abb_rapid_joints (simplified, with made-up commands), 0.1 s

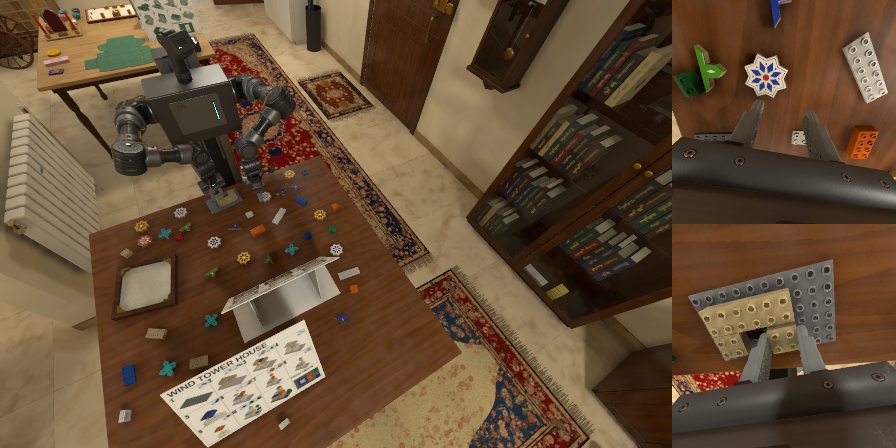R joints 102 8 -112 120 -66 0 11, 402 -73 32, -1 1 -100, 14 -99 -1, 30. L joints 111 11 -123 100 -58 16 81, 518 112 70, -1 0 -100, 99 -12 -1, 48. Torso joints 615. Base. Camera 1447 -16 1156, -47 29 -83, 47 88 5
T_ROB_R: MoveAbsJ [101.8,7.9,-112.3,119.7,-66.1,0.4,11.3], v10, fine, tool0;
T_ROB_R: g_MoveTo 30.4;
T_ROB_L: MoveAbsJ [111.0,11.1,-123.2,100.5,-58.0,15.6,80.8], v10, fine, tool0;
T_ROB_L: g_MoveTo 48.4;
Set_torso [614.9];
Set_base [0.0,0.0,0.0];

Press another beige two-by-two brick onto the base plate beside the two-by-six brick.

T_ROB_R: MoveAbsJ [101.8,7.4,-112.5,119.1,-66.5,0.6,11.7], v30, fine, tool0;
T_ROB_R: g_MoveTo 1.3;
